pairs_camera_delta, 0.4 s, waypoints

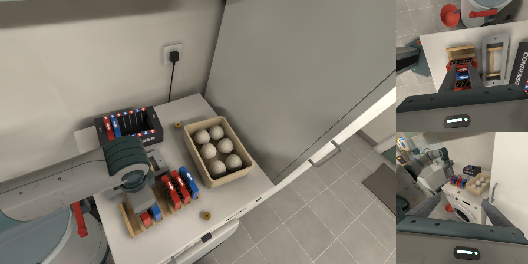R 512 148 436, -93 3 36, 31 -46 83, 128. L -168 201 569, -15 59 80, -53 -73 43, 35. Base. Camera 701, 14 -59 -79

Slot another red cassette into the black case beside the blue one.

R: position x=+1 y=+0 z=+0 rotation rx=+0.1 ry=+0.0 rz=+0.0 | L: position x=+7 y=-68 z=-63 rotation rx=-0.3 ry=+0.2 rz=-0.2 grip=-11 | base forward=+0 left=+0 turn_left=+0.0
